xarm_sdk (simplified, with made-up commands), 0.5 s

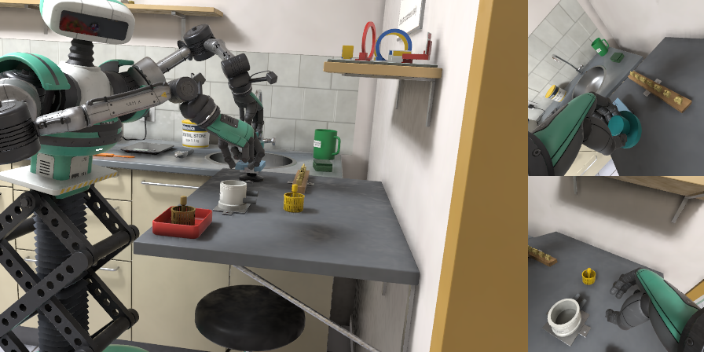R 548 -108 140, 0 44 -90, 97 22 10, 28, tips 15 25 125, 24 68 125, 7 68 125, -10 40 66, -22 39 60. L 463 236 161, 0 0 -100, -11 -99 0, 32, tips 16 -24 124, 22 -72 125, 4 -71 126, -12 -65 122, -28 -67 109. Base. Camera 893 -1155 348, -26 94 -21, 96 28 6
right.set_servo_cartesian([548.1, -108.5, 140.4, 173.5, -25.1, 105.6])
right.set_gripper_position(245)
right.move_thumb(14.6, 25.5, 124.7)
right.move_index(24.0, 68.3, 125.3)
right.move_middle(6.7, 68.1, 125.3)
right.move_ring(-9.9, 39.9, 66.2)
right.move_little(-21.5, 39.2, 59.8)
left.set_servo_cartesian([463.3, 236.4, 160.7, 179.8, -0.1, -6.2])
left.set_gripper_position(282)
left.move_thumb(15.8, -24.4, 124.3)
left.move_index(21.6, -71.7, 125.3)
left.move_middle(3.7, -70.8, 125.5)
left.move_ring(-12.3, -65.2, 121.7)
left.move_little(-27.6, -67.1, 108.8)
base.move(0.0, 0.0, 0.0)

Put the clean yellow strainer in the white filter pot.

right.set_servo_cartesian([553.1, -54.9, 145.0, 172.5, -14.0, 113.7])
right.set_gripper_position(244)
right.move_thumb(14.8, 25.4, 124.6)
right.move_index(23.2, 68.1, 125.3)
right.move_middle(6.7, 68.1, 125.2)
right.move_ring(-9.9, 39.9, 66.3)
right.move_little(-21.3, 39.2, 59.9)
left.set_servo_cartesian([463.3, 236.3, 161.2, 179.8, -0.1, -6.1])
left.set_gripper_position(151)
left.move_thumb(18.0, -49.4, 116.3)
left.move_index(20.3, -55.3, 121.3)
left.move_middle(4.9, -61.8, 122.6)
left.move_little(-27.6, -67.0, 108.7)
base.move(0.1, 0.1, 0.0)
